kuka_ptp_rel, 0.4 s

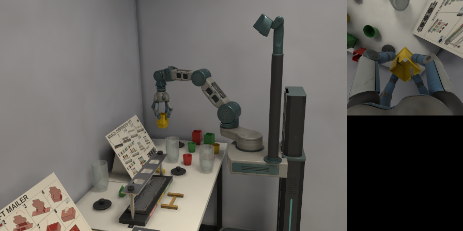R joints 41 -25 34 63 1 82 2, 634 -242 245, 1 0 -100, 94 -33 1, 71, tips 0 -45 157, 36 0 163, 0 45 157, -36 0 163. Torso joints 583. Base. Camera -6 1796 851, 26 -93 -28, -97 -26 -4

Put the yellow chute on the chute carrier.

PTP_REL {A1 3.08, A2 -4.44, A3 -6.13, A4 9.83, A5 -0.02, A6 -3.70, A7 1.38}
SET_torso({t1 0.8})
